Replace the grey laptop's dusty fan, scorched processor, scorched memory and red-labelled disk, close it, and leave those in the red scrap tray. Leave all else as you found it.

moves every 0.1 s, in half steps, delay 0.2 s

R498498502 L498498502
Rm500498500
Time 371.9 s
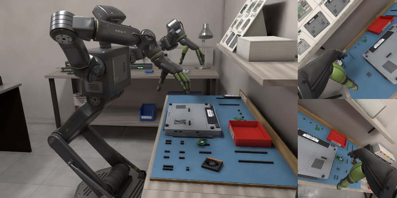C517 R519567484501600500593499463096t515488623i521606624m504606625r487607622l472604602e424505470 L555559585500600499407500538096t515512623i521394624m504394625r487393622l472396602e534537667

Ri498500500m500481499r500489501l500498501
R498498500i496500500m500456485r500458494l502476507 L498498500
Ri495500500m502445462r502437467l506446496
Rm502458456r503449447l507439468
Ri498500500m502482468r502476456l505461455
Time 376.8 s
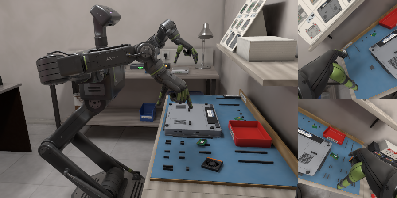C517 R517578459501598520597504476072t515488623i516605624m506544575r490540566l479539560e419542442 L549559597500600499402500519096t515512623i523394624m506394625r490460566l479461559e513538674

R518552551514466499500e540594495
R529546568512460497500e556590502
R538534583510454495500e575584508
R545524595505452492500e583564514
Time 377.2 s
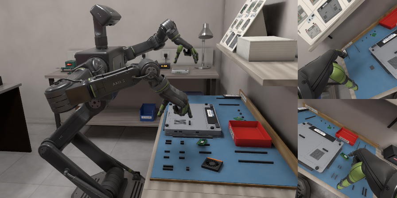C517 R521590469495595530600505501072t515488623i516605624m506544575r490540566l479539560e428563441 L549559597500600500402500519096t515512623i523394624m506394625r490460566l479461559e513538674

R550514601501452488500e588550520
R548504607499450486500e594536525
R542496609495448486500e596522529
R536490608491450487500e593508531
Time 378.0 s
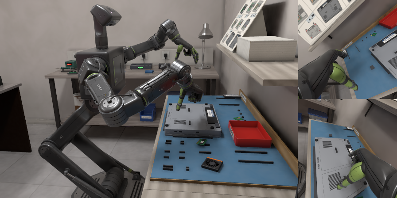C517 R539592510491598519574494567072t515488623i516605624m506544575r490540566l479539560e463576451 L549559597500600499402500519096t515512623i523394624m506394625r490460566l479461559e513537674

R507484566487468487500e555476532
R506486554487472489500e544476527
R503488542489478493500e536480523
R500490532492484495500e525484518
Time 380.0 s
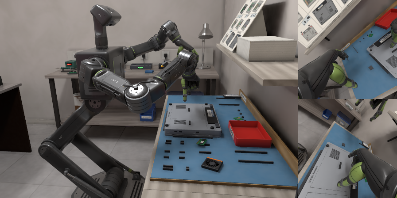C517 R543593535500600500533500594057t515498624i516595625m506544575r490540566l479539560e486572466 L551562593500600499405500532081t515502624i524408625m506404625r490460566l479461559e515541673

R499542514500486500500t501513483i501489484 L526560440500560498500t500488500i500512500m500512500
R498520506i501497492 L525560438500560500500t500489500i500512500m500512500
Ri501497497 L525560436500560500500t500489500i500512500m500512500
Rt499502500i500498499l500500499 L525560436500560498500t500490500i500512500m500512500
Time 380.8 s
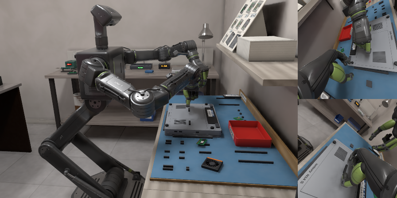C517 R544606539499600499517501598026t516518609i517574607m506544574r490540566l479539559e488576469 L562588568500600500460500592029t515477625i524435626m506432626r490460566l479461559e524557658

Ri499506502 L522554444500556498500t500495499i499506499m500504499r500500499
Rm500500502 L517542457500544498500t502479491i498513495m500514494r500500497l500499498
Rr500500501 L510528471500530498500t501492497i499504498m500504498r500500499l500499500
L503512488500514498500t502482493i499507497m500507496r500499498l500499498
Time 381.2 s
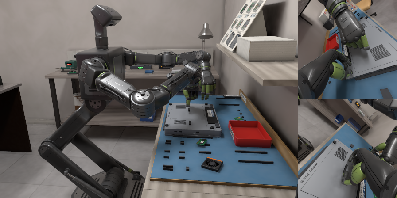C517 R544605539499600499516501599026t516519607i516575607m506544574r490540565l479539559e488576470 L568602553499600500508500600008t515465624i523443625m506441625r490460566l479461559e529565635

L500500498500504500500t502484493i498507497m499505497r500500497l501500497
Lt499509504i501495502m500495503r500500501l500501501
Lt499511504l500500502
L498498502r500500502l500500502
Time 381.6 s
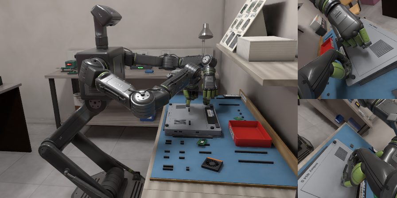C517 R544605539499600499516501599028t516517607i516576608m506544574r490540566l479539559e488576470 L569605551500600500518500598000t516454620i523447623m506448622r490459564l479460557e529566631

Lr500500501l500500501
R500504502 L500502502
R502514502 L502510502498500498500
R506522500500502498500 L502516502
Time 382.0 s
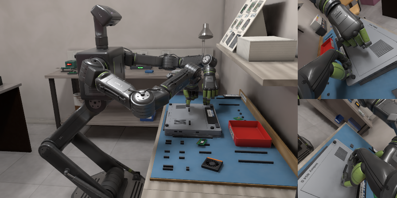C517 R544605539499600499516501599028t516517607i516576608m506544574r490540566l479539559e488576470 L570605551500600500517500598007t515464624i524442625m506442625r490460565l479461559e529566631

R508526499 L504516504498498498500
R508526499 L502510502
R506522502e502502504 L500504502
R504516502498502500500
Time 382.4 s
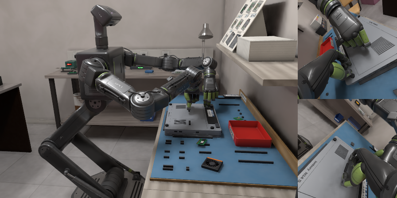C517 R546611539500600499517501598028t516517607i516576608m506544574r490540566l479539559e488579470 L571608551501600499517501599008t515465624i524442625m506442625r490460566l478461559e529568631

R502506500 Lt500500501
hold
R500502498500500500500
Lm501500500
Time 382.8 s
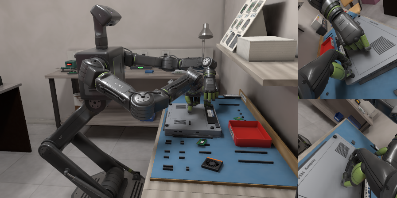C517 R546613539500600499518501598028t516517607i516575607m506544574r490540566l479539559e488579470 L571608551501600499517501599007t515464624i524442625m506442625r490460566l478461559e529568631

Ri499502501 Lt499501500
Rt500505500i500496501 L498506502
Lt499502500
Lm499500500
Rt501502500i501495501
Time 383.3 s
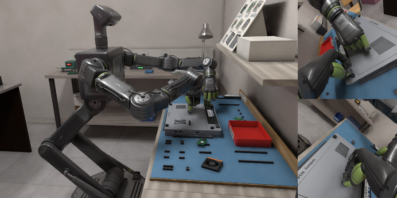C517 R547613539500600499518501598025t516519607i516575607m506544574r490540566l479539559e488579470 L571608551501600499517501599007t515464624i524442625m507442625r490460566l478461559e529567631

Rt501502500
Rt500497500i501495501
Rt500502499i501495499
Rt501515495i502485493m500500497r500500497l500500498 Lt499503501
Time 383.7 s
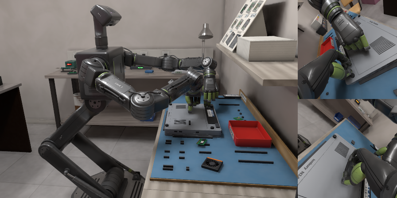C517 R547613539500600499518501598021t517521607i517570608m506544574r490540566l479539559e488579470 L571608551501600499517501599007t515464624i524442625m506442625r490460566l478461559e529567631

Rt502526489i504477486l501500497
Rt503528488i505474484m500500497r500500497
Rt503529487i505472484m500500497r500500497l501501497
Ri504472483m500500497r500500497 Lm501500500
Rm500500497r500500497l500500498
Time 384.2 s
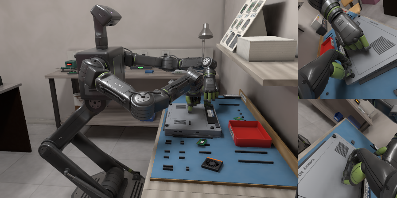C517 R547613539500600499518501598019t518523606i519570607m506544571r490540563l479539557e488579470 L571608551501600499517501599007t515464624i524442625m506442625r490460566l478461559e529567631

Rm500500497r500500497l500500498 Lt499503501
hold
R498500500t504528486m500500497r500501497l500501498 L500508502t499504501m499500500
R498496500 L500512502
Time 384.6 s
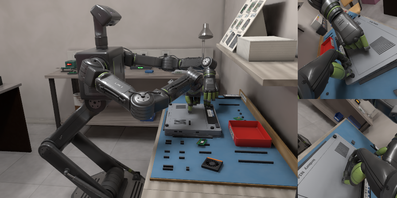C517 R547613539500600499518501598018t516524607i517570607m506544568r490540560l479540554e488579470 L571608551501600499517501599007t515464624i524442625m507442625r490460566l478461559e529567631

R498490500m501500497l500501498 L498516502t498504500
R498484500 L498522502
R498480500t504528485i506471482m500501498r499501499l500501499
R498474500
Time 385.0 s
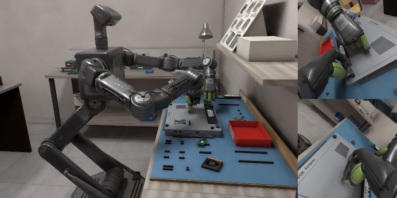C517 R547613539500600498518502598018t516524607i517570608m506544565r490541557l478541552e488579471 L571608551501600498517501599008t515464624i524442625m506442625r490460566l478461559e529568631

R500472500 L498522504t499502501m500501500
R498484500i506470480r500502499 Lt500494498i499503499m500503498r500500499l501500499
Lt501487496i499506498m500506497r500500497l501500497
Lt502484495i499507498m500507497
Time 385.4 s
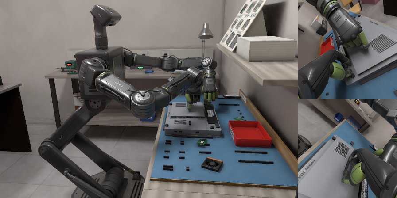C517 R547610539500600499518501598018t517525607i518571609m506545563r490542556l478542551e489577470 L571608551501600498517501599008t515465624i524442625m506442625r490460566l478461559e529568631

Lt502486495i499506498r500500497l501500497
Lt499509503i501494502m500495502r500500502l500500502
R500498504 Lr500500502
R500498506 Li501492503m500495502
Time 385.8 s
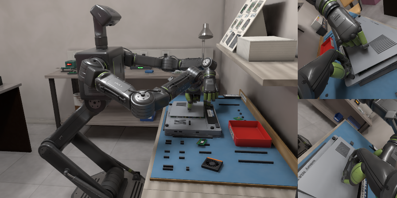C517 R546610538500600499518501598018t518525608i517570608m506545563r490543556l478542551e488577470 L570608550501600498517502599000t516456621i523447623m506448623r490460562l479461556e529568631

Lt500509503i501492503m500497502r500500502l500500502
R500498502 Lt500511504i501491504m500497502l500500501
Lt499511504m500497502
Lt499512503i501490503m500496501
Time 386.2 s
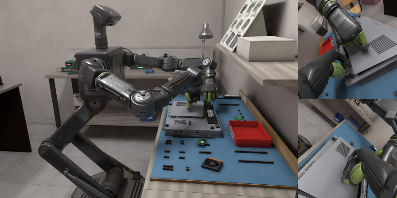C517 R547610539500600499518501598018t518525608i517570608m506545563r490543556l478542551e489577471 L571608550501600498517502599000t515458622i523445624m506444624r490460565l479461559e529568631

R498498500t501526485i506472483 L500520504t499513503i502489503m501497501
R485492493t500523488i505475486 L500514504t499514503m501497501
R471484486t500520490i505477488 L500506506i502489503
R471470486t499519490i504479489 Lt499512502i502490502
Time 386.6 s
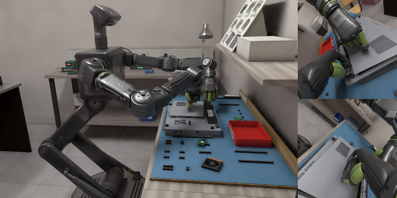C517 R547610539500600499518501598018t518525608i517570608m506545563r490543556l478542551e489577471 L571608550501600498517502599003t516461623i523444625m506441625r490460566l479461560e529568631

R479460486t500518491i504481490
R484466473t500517492i504482491 L498508504t499509501m499500500
R483480455 Lt499508501i501495501m499501500
R479490429t500516493i502483491
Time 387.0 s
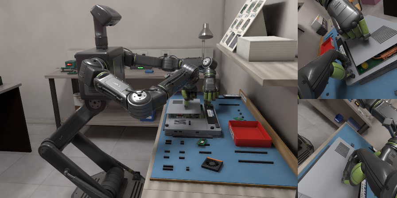C517 R541604536500600499518501598019t517524607i517569608m506545563r490543556l478542551e485575466 L571608550501600498517502599012t515466625i524439626m507440626r490460566l479461560e529568631

R471496412i501483492 Lt499507501i501496500
R469498404t501515494 Lm500501499
R471498404 Lt499506501i501497500m500501499
R471498404e439484460 Lt499505501
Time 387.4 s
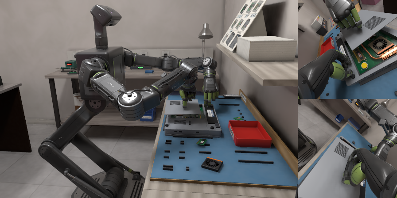C517 R537601521500600499518501598019t516524607i517570608m506545563r490543556l478542551e476574458 L571608550501600498517502599012t515467625i524439626m506440626r490460566l479461560e529568631

R471498404500500500500e439482464 Li500499501m500501500
R471498404e442484470
R471498404500500502500 Lt499504502i500500501m500502500
R471498404 Lt499503501
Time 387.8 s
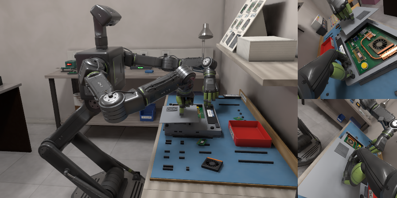C517 R530601499501600499518501598019t516523607i517569608m506545563r490543556l478542551e462571449 L571608550501600498517501599012t515467624i524438626m506441625r490460566l479461560e529568631

R471500404 Li500501500m500501499
R471498404
R471498404 Lt499502500i500502499
R471498408500500500500
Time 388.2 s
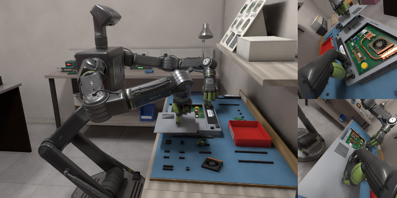C517 R523602477500600500518500598019t516523607i517569608m506545563r490543556l478542551e451568444 L571608550501600498517501599011t515467625i524439626m506442625r490460566l479461560e529568631

R474504414 Li499502499
R479524431 Lt499502501
R484548453 Lt500502501m500499501
R492562477e492506501
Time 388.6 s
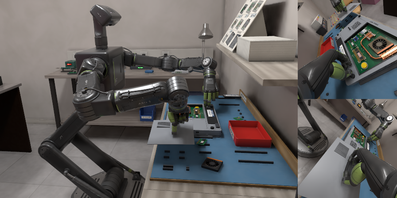C517 R516603454501600500518500598019t516523607i517569608m506545563r490543556l478542551e444566442 L571608550501600499517501599009t515466625i524441625m506442625r490460566l479461560e529568631

R498564496 Lt500501500
R500550504
R500532504
R498512502
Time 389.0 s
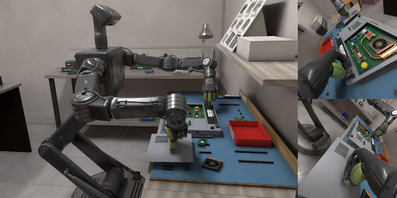C517 R515615449500600500518500598019t516523607i517569608m506545563r490543556l478542551e443568443 L571608551501600499517501599009t515466625i523442625m506442626r490460566l479461560e529567631

hold
Lm500500499
hold
hold
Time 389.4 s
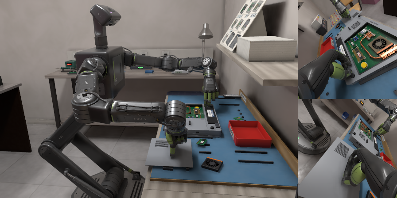C517 R515619450500600499518501598019t516523606i517570608m506545563r490543556l478542551e443569443 L571608551501600499517501599009t515465624i523442625m506441625r490460566l479461560e529568631

R500502502
R500498502500502500500t501511496i502487494
Rt501504499i501495499 Lt500501500m500501500
Rt500499500i500501500
Rt499497500i499503500
Rt499494500i499505500 Lt500500501m500500501
Rt499493500i499508500m500499505r500498504l501498502
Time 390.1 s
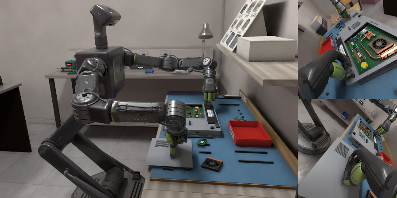C517 R515619450500600499519500598020t516523607i517570608m506545563r490543556l478542551e442569443 L571608551501600499517501599009t515465624i523442625m506442625r490460566l479461560e529567631

Rt500497500m500499506r500499504l500499503
Rt501499500i500506499m500500506r500498507l501498506
Rt501501500m500500506r500500504
Ri500501500m500500505r500500504l500499502
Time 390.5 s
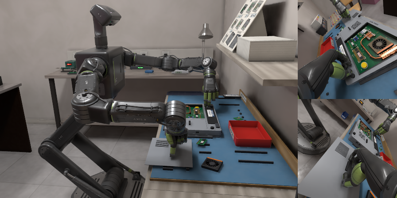C517 R515619450500600500519500598029t515517607i516577608m506544567r490542559l478540553e442569443 L571608551501600499517501599008t515465625i523442625m506442626r490460566l479461560e529567631

Ri500498500m500499504r500500502l500500502
Rr500500502 Lt500500499m500500499
Ri500497500m500500501
Rr500499501l500500502
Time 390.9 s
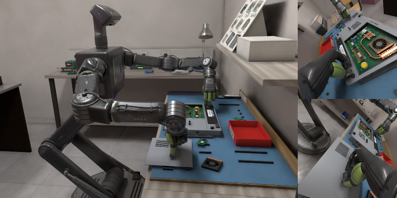C517 R515619450500600499519500598029t516517607i516578607m506543573r490541564l478539557e442569443 L571608551501600499517501599008t515465625i523442625m506442626r490460566l479461560e529567631

Rr500499501
R498496500
Rr500500501l501500500 Li501500500
hold
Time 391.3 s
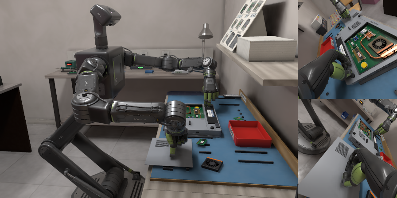C517 R515619450500600499519500598027t516518607i516576607m506544574r490540565l478539560e442569443 L571608551501600499517501599008t515465624i523442625m506442625r490460566l479461560e529567631

hold
R498478502t500498500i500502500
R498456502 Li500500501
R500438504 Lt499499501m500501501
R503434510t500506500i500494501
